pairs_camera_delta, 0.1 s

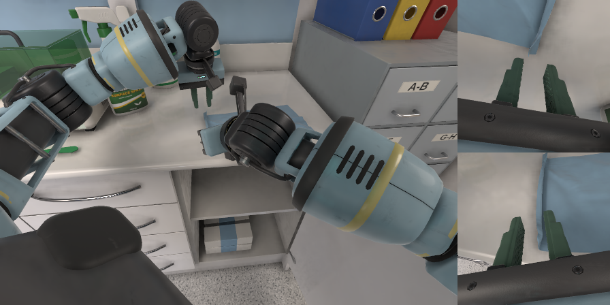R -32 -42 483, -38 -10 92, 90 -29 33, 25. L -75 -143 597, -5 52 85, -97 17 -16, 26. Head 39 41. Camera 1204, 0 -75 -66

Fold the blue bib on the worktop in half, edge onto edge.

R: position x=+1 y=-1 z=-1 rotation rx=+0.0 ry=+0.2 rz=+0.2 | L: position x=+0 y=+0 z=+0 rotation rx=+0.1 ry=-0.4 rz=+0.2 | head pan=-0.1 tilt=+0.0
